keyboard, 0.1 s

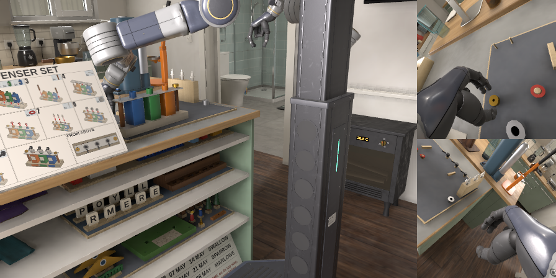R 218 100 1598, 0 100 0, -87 0 49, 34, tips 15 22 124, 24 72 126, 6 71 125, -10 40 66, -21 39 59. L -394 319 1252, 0 100 0, 97 0 -25, 37, tips 15 -21 124, 24 -73 125, 7 -73 125, -10 -40 66, -22 -39 59. Base. Camera 1247, -1 32 95, 100 3 0

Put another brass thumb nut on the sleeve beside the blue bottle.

L> f6 x6 thumb -1 1 0 index 0 1 0 middle 0 1 0
